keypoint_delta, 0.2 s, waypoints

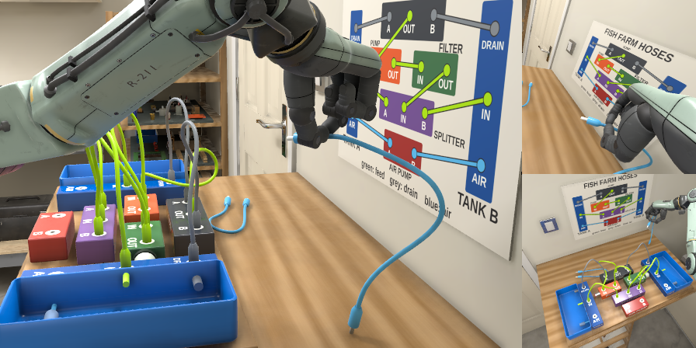R 82 131 666, 11 94 33, 68 -31 66, 0, tips 23 46 130, 26 63 131, 8 54 75, -14 52 67. Base. Camera 371, 0 25 97, 100 0 0

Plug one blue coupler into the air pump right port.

R453458493542497491541489501t504526483i505476482m500499500r500500500 B500500500
